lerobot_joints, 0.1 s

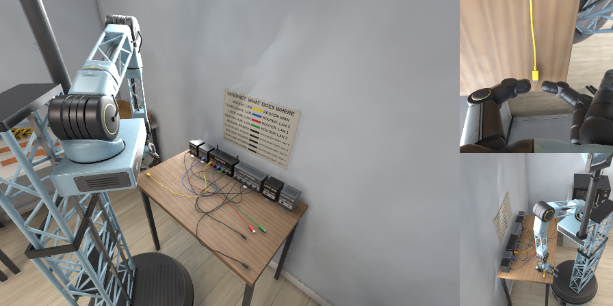R joints -82 62 2 121 -14 -1 -115, 100 469 65, -4 -3 -100, -85 -52 5, 18, tips 0 -22 158, 30 125 157, 0 20 160, -30 124 157. Torso joints 770. Base. Camera 323 -640 881, 22 81 -55, 97 -23 5
{"j1.pos": -81.8, "j2.pos": 62.2, "j3.pos": 2.1, "j4.pos": 120.8, "j5.pos": -13.5, "j6.pos": -0.8, "j7.pos": -115.4, "grip.pos": 12, "thumb_x.pos": 0.0, "thumb_y.pos": -22.1, "thumb_z.pos": 157.7, "index_x.pos": 30.3, "index_y.pos": 125.0, "index_z.pos": 156.8, "middle_x.pos": 0.0, "middle_y.pos": 19.6, "middle_z.pos": 160.0, "ring_x.pos": -30.3, "ring_y.pos": 124.4, "ring_z.pos": 156.6, "t1.pos": 769.5, "forward.pos": 0.0, "left.pos": 0.0, "turn_left.pos": 0.0}

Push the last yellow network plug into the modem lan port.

{"j1.pos": -80.9, "j2.pos": 65.3, "j3.pos": 2.2, "j4.pos": 119.5, "j5.pos": -15.3, "j6.pos": -2.0, "j7.pos": -116.5, "grip.pos": 12, "thumb_x.pos": 0.0, "thumb_y.pos": -22.3, "thumb_z.pos": 157.8, "index_x.pos": 30.3, "index_y.pos": 125.0, "index_z.pos": 157.0, "middle_x.pos": 0.0, "middle_y.pos": 19.9, "middle_z.pos": 160.1, "ring_x.pos": -30.3, "ring_y.pos": 124.5, "ring_z.pos": 156.5, "t1.pos": 769.4, "forward.pos": 0.2, "left.pos": 0.0, "turn_left.pos": 0.0}
